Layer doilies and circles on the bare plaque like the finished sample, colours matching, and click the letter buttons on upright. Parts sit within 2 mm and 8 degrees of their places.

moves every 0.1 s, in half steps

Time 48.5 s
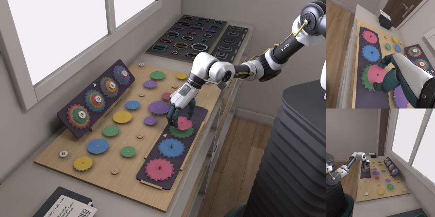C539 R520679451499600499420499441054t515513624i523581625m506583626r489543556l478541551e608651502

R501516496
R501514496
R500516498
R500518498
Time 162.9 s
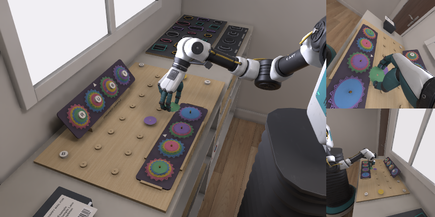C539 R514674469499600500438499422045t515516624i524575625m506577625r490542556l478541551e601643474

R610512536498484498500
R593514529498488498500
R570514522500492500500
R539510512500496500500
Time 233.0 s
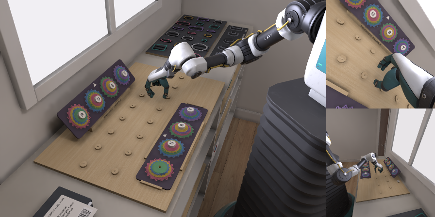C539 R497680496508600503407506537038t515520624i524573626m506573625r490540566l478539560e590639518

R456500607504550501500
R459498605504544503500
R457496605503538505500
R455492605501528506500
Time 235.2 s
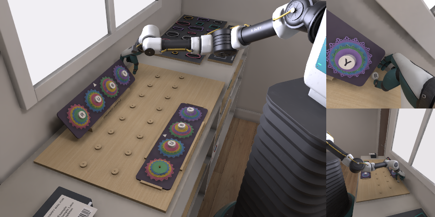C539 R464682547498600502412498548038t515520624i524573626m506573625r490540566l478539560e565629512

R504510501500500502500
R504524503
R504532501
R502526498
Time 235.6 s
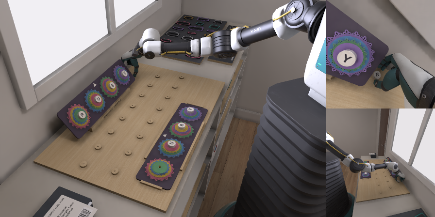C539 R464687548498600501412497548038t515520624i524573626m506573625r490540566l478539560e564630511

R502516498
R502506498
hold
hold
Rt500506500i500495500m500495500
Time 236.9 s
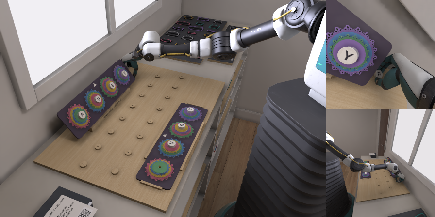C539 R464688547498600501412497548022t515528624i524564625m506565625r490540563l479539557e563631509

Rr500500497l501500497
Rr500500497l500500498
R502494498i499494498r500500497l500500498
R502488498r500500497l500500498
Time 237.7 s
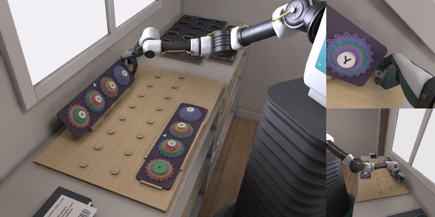C539 R464683548497600502412497548021t515529624i524565625m506565625r491541557l479540552e565630512

R525450483498512498500r499501499l500501499
R543460468499526496500
R557472441499540492500
R558476417499546492500t502513496r500502499
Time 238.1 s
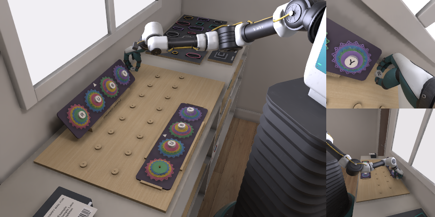C539 R469676544499600501418499557021t515529624i524565625m506565625r490541556l478541551e572628519

R549484398499544492500
R538490388501538492500
R523496384501530492500
R515498381501522494500
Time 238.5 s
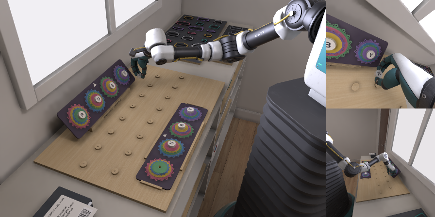C539 R478674525504600501436502577021t515529624i524565625m506565625r490543556l478541551e573638510

R509502380
R507504380
R507508384500496498500
R509508382502488498500
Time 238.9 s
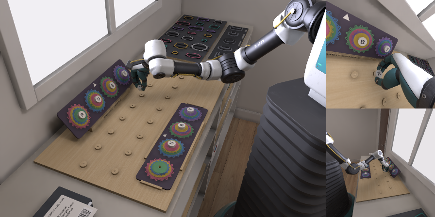C539 R480675500506600501441503581021t515529624i524565625m506565625r490543556l478541551e569648490

R512506385502478500500
R518502385502468502500
R524498386499460506500
R531496385499454508500
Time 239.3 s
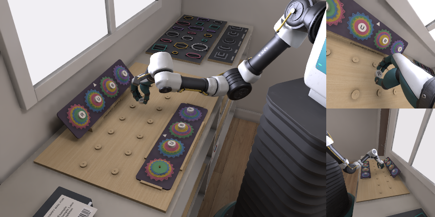C539 R483677478504600503427501568021t515529624i524565625m506565625r490543556l478541551e573655474

R530494387497454508500
R527494393497456508500
R519496410495466507500
R510496431495476505500t500513497
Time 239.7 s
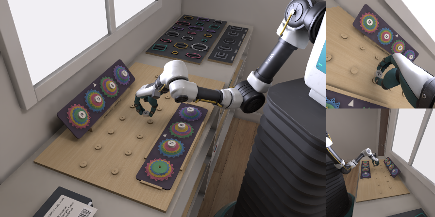C539 R487676457498600502411498545021t515529624i524565625m506565625r490543556l478541551e582660461

R504496460
hold
hold
hold
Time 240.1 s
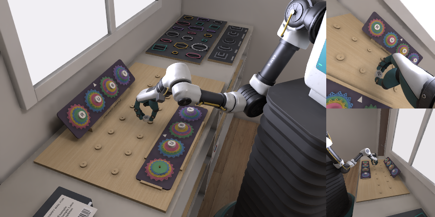C539 R487676452497600501409497541021t514529624i524565625m506565625r490543556l478541551e583660457

hold
hold
hold
R502498500
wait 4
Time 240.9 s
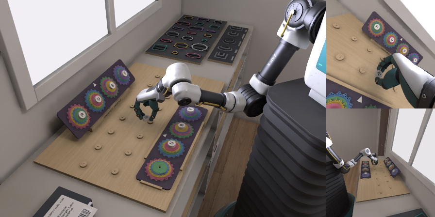C539 R487676453497600501409497541021t514529624i524565625m506565625r490543556l478541551e583660457

B501503497
B503510493
B506517488
B509524482
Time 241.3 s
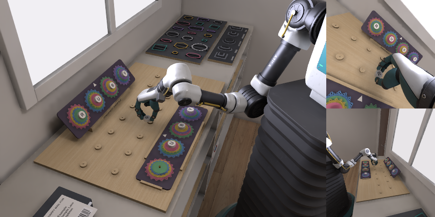C539 R488676452497600500410498543021t514529624i524565625m506565625r490543556l478541551e584660454

B511530477
B514537472
B516542468
B518548464
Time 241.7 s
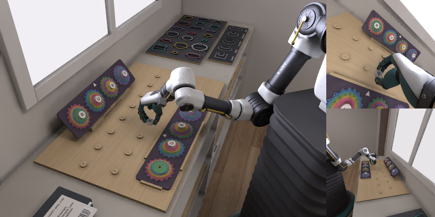C539 R491676447497600501413497549021t514529624i524565625m506565625r490543556l478541551e587660442

B520553460
Rt502513496 B521557458
B523561454
B525564451
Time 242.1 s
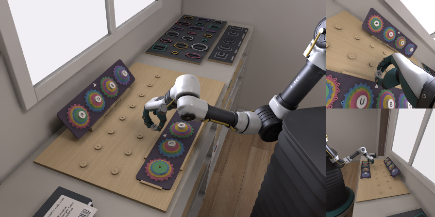C539 R496676439498600501420497560021t515529624i524565625m506565625r490543556l478541551e590660422

B526566449
B526567449
B527570447
B528570447
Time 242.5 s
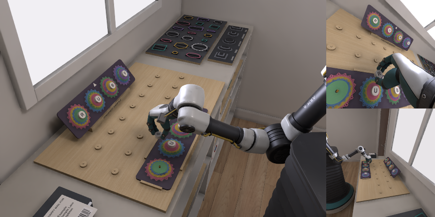C539 R499676429498600501430497571021t515529624i524565625m506565625r490543556l478541551e590660398

B528570447
B527568448
B526567449
B524563452
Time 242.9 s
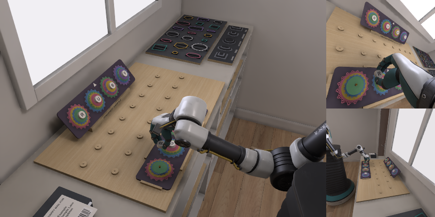C539 R501676417498600502442497581021t515529624i524565625m506565625r490543556l478541551e586660374

B523561453
B522557456
B520553460
B519549463
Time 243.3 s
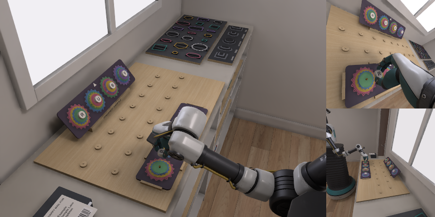C539 R501676408498600502453497588021t515529624i524565625m506565625r490543556l478541551e580660354

B516543467
B514537472
B511531477
B508524482
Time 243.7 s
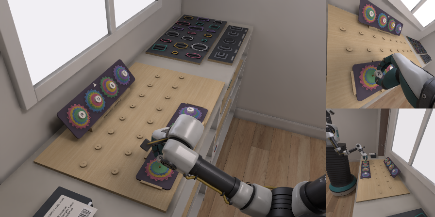C539 R500676402499600502460497592021t515529624i524565625m506565625r490543556l478541551e575660341

B506517487
B504510492
hold
hold
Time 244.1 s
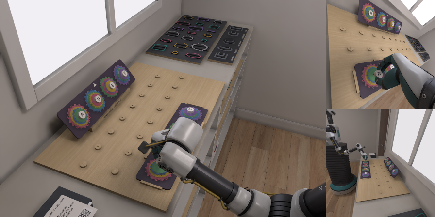C539 R500676400499600502463497593021t515529624i524565625m506565625r490543556l478541551e573660337

hold
hold
hold
Rt501512497i499493498m499493497
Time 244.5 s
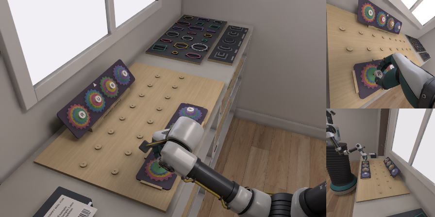C539 R501676400499600502463497593021t515529624i524565625m506565625r490543556l478541551e573660337

hold
hold
hold
R499496504
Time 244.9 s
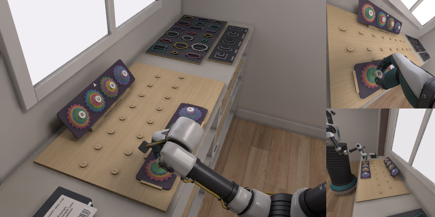C539 R500676400499600502463497593021t515528624i524564625m506564624r490543556l478541551e573660337

R499494510500502500500
R498494514
R500496514500502500500
hold
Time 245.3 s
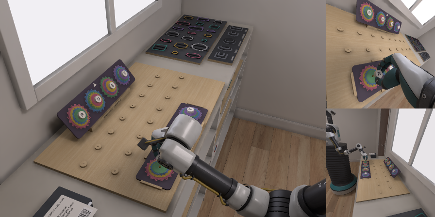C539 R500676403499600502464498593021t515528624i524564625m506564624r490543556l478541551e573660340

hold
hold
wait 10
R499502496
R497508492502500502500
